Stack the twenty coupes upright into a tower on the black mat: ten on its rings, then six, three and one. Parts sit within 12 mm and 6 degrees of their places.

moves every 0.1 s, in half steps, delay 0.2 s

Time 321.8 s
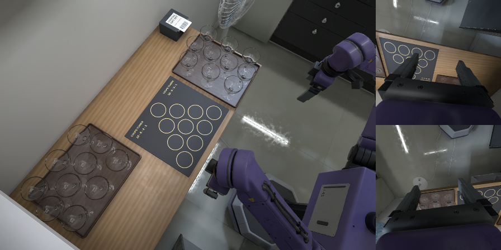C572 R619664342500600500450500414094e693648342 L529655261500600500450500414094e582638208

hold
R500496500 L500496500e500496500
R500484500e500484500 L500484500e500484500
R500466500e500466500 L500466500e500466500
R501448498e500450497 L500448500e496458505
R501434498e499438494 L500432500e492462514
R501432498e498436496 L500432500e493458512
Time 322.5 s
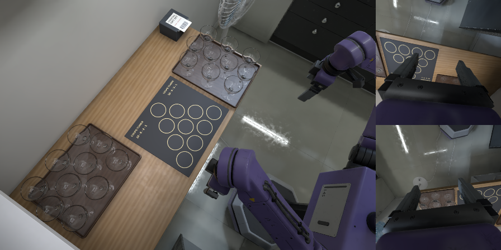C572 R619662342500600500450500414094e693646342 L529653261500600500450500414094e582636208

R500436500e500438497 L500438500e496452509
R500442500e498444499 L498442499e499448504
R500446500e500446500 L500446500e500446500
R500446500e500446500 L500446500e500446500
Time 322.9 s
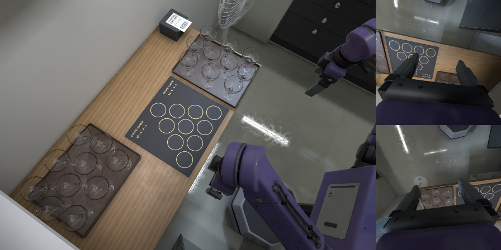C572 R619651342500600500450500414094e693636341 L529642261500600500450500414094e581628210

R500448500e502448501 L500448500e502442497
R500458500e501454506 L500456500e508430486
R500474500e502470507 Le508444486
hold
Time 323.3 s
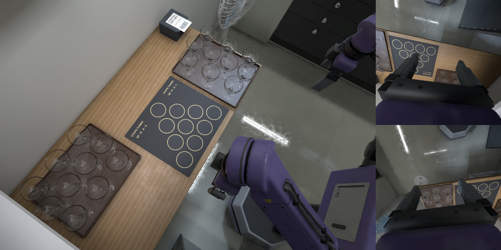C572 R619642342500600500450500414094e693627341 L529633261500600500450500414094e581619210

R500496500
L498498499
hold
hold
